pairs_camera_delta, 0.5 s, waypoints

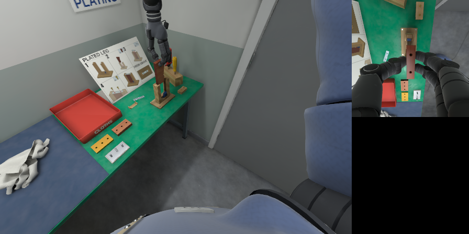R -85 -296 705, 3 66 75, 77 46 -44, 12, tips 0 -17 176, 15 17 178, -15 18 178. Base. Camera 619, 0 -65 -76

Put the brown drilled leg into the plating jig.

position x=-1 y=+47 z=+54 rotation rx=+0.3 ry=-0.1 rz=+0.1 grip=-12 thumb thumb_x=+0 thumb_y=+19 thumb_z=-8 index index_x=+0 index_y=-17 index_z=-7 middle middle_x=+0 middle_y=-14 middle_z=-5 | base forward=+0 left=+0 turn_left=+0.0
